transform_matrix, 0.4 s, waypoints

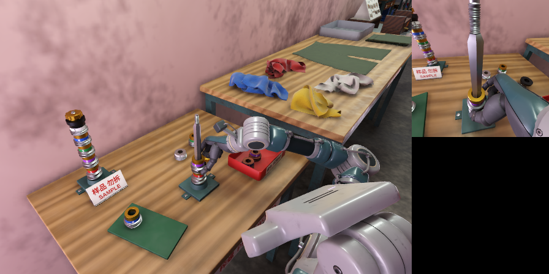R 473 -284 97, 31 47 -83, 84 -54 0, 30, tips 16 16 124, 15 77 126, 6 45 63, -10 43 56, -22 41 51. Camera 96 197 619, 49 -66 -56, -81 -59 -1
matrix: 0.442 0.843 0.306 0.473 0.697 -0.538 0.474 -0.284 0.565 0.004 -0.825 0.097; gripper: 0.030; thumb: 0.016 0.016 0.124; index: 0.015 0.077 0.126; middle: 0.006 0.045 0.063; ring: -0.010 0.043 0.056; little: -0.022 0.041 0.051

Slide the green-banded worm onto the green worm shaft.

matrix: 0.441 0.845 0.302 0.467 0.697 -0.535 0.477 -0.345 0.565 0.000 -0.825 0.104; gripper: 0.039; thumb: 0.015 0.010 0.124; index: 0.015 0.084 0.126; middle: 0.006 0.044 0.073; ring: -0.010 0.041 0.063; little: -0.021 0.039 0.056
